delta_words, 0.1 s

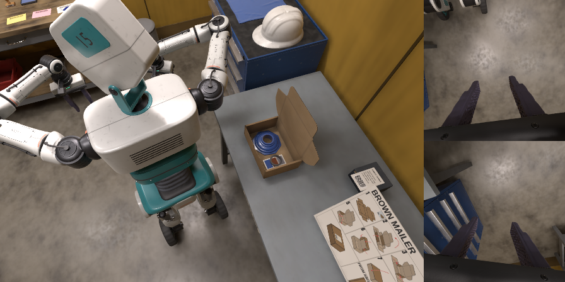R -281 976 906, 5 96 27, -98 0 18, 66. L -648 930 729, 0 100 0, -90 0 -44, 60. Base. Camera 1928, -5 87 49, 100 6 0

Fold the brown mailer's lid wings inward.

R away 1 L away 1 B500500481
